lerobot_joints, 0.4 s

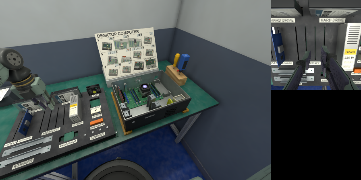R joints -78 103 80 94 77 98 -18, 685 254 100, 1 0 -100, 0 -100 0, 24. Torso joints 614. Base. Camera 233 -30 513, 67 -26 -69, -36 -93 0
{"j1.pos": -77.5, "j2.pos": 102.6, "j3.pos": 80.1, "j4.pos": 93.8, "j5.pos": 76.6, "j6.pos": 98.2, "j7.pos": -18.4, "grip.pos": 20, "t1.pos": 613.9, "forward.pos": 0.0, "left.pos": 0.0, "turn_left.pos": 0.0}

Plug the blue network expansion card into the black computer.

{"j1.pos": -79.8, "j2.pos": 101.2, "j3.pos": 82.3, "j4.pos": 82.5, "j5.pos": 79.9, "j6.pos": 98.4, "j7.pos": -4.2, "grip.pos": 20, "t1.pos": 613.8, "forward.pos": 0.0, "left.pos": 0.1, "turn_left.pos": 0.0}
